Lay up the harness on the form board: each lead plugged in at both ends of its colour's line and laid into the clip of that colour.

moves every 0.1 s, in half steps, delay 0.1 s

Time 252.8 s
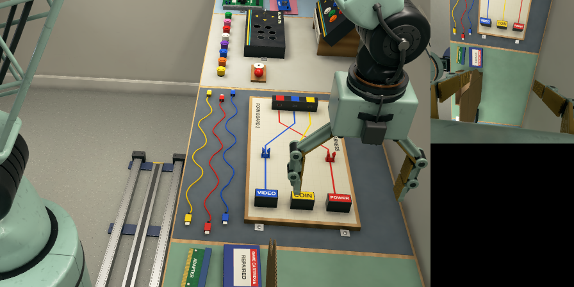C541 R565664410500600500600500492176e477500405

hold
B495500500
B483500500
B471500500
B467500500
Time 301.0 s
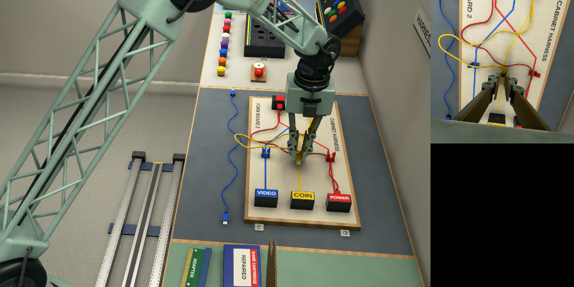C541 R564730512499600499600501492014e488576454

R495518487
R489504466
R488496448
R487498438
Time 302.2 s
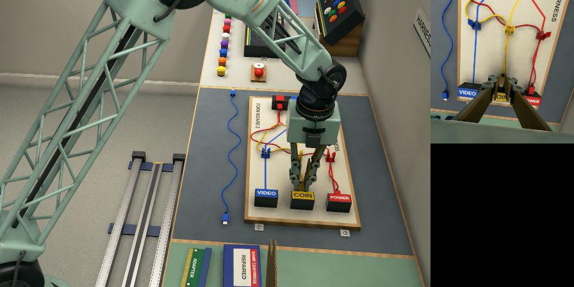C541 R562729483500600501600500492014e485567438

R502502501
hold
hold
R499500494
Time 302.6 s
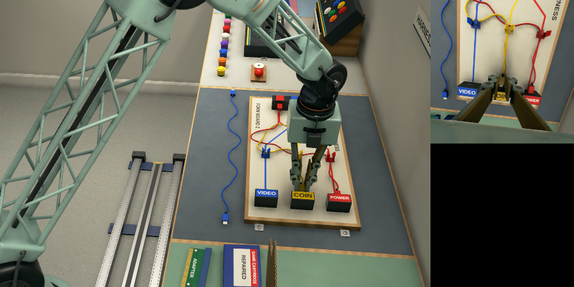C541 R562730483500600500600500492014e486567438

R499500487
R499500484
R499500484
R497500486
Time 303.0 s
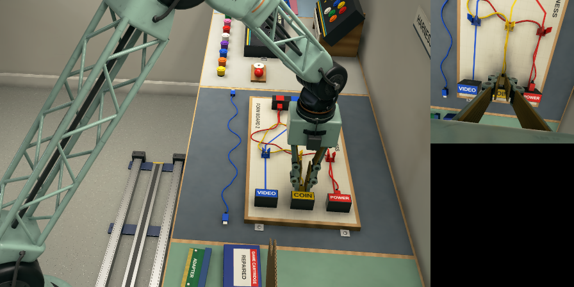C541 R562730481500600500600500492014e485566437

R498500482
R499500480
R499502477
R498502479
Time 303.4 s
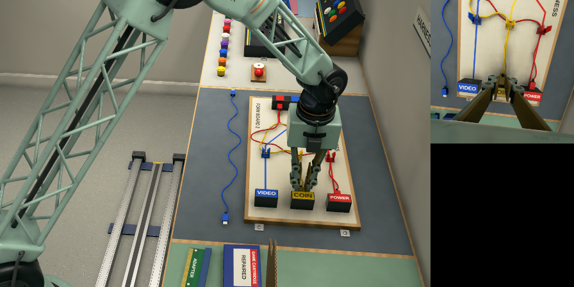C541 R562730479500600501600500492014e485565435

hold
hold
R499502497
R501502506
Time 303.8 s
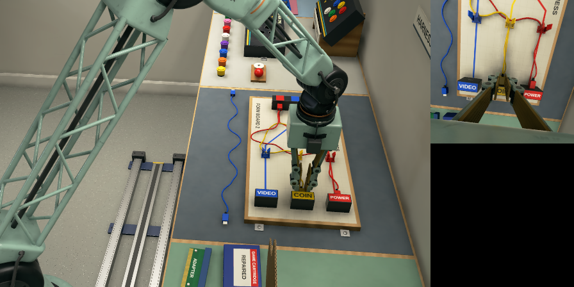C541 R562730479500600501600500492014e485565435

R500500507497500501500
R501500506
hold
hold
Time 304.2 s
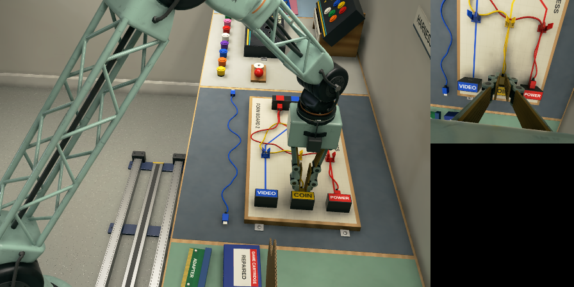C541 R562730479500600500600500492014e485566436

R500500500500500500500 B500500500
hold
hold
hold
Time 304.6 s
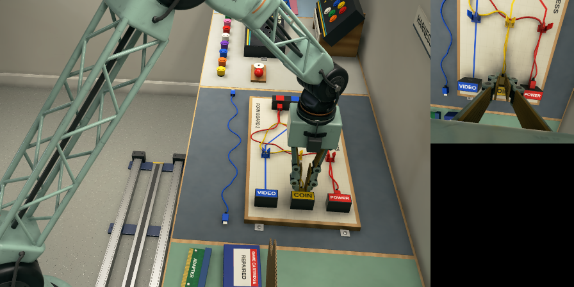C541 R562730479500600500600500492014e485566436

R499500502500500500511
hold
hold
hold
hold
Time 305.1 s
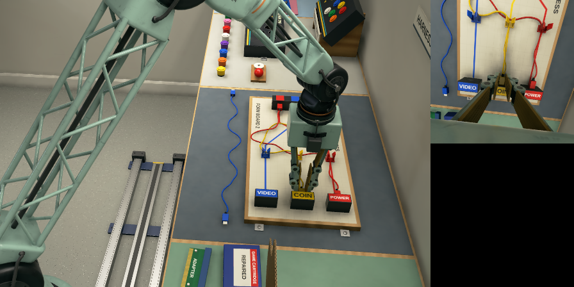C541 R562730479500600500600500492019e485566436

hold
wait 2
R500472507
R496444519
R484440547
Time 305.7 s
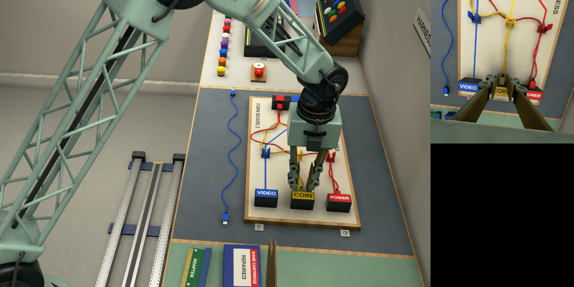C541 R562728480500600500600500492026e484565436

R475458575
R468480592
R466494598500498500500
R467502601
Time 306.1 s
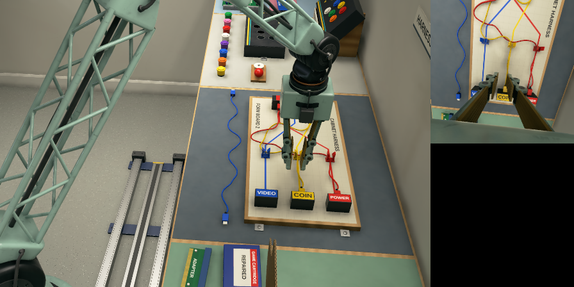C541 R557717494500600499600500492026e478563441

R467502601
R465500600
R465500600
R464500602
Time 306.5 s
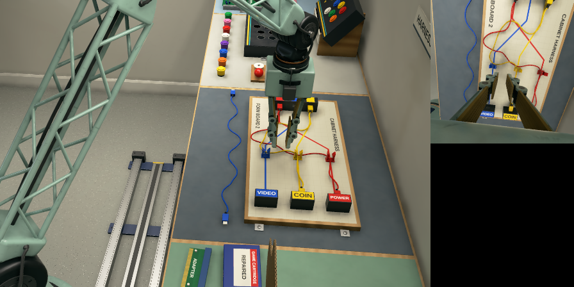C541 R549718516500600498600499492026e475567453

R465500600
R465500600
R467502601504498501500
R465504600
